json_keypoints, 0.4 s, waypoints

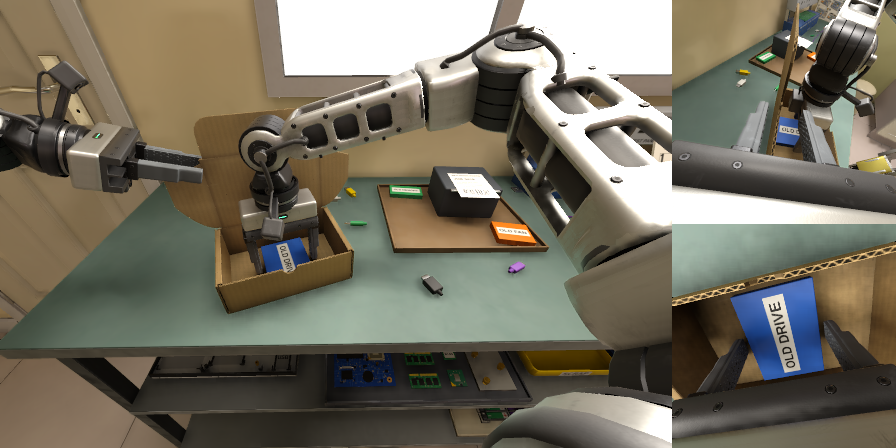R 453 -123 804, 0 0 -100, 13 99 0, 88. L 531 -27 967, -13 -93 -34, -99 14 0, 36. Base. Head -28 38. Camera 116 -42 1140, 69 -38 -61, -48 -88 0
{"right": {"points": [453.0, -123.2, 924.0, 445.7, -177.0, 804.1, 460.2, -69.6, 804.0]}, "left": {"points": [546.7, 84.3, 1008.2, 503.6, -23.4, 966.9, 559.0, -31.1, 966.8]}, "base": [0.0, 0.0, 0.000], "head": [-0.497, 0.660]}

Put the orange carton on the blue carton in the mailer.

{"right": {"points": [453.0, -123.2, 924.0, 445.7, -176.9, 804.1, 460.2, -69.5, 804.0]}, "left": {"points": [540.9, 45.2, 993.7, 515.8, -65.0, 952.2, 535.7, -67.7, 952.2]}, "head": [-0.494, 0.660]}
